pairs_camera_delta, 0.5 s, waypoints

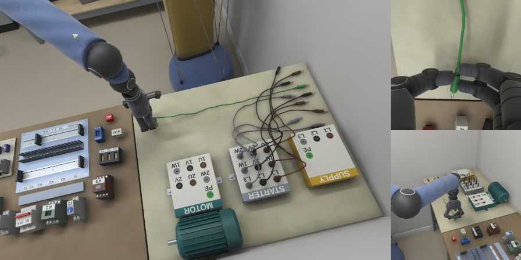R -178 -44 921, 14 40 91, 20 89 -42, 3, tips 0 -13 157, 15 12 159, -15 13 159. Camera 846, -9 -39 -92

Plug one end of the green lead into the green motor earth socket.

position x=+44 y=-1 z=-104 rotation rx=-0.5 ry=+28.1 rz=+2.7 grip=-3 thumb thumb_x=+0 thumb_y=+17 thumb_z=-11 index index_x=+0 index_y=-15 index_z=-8 middle middle_x=+0 middle_y=-15 middle_z=-8
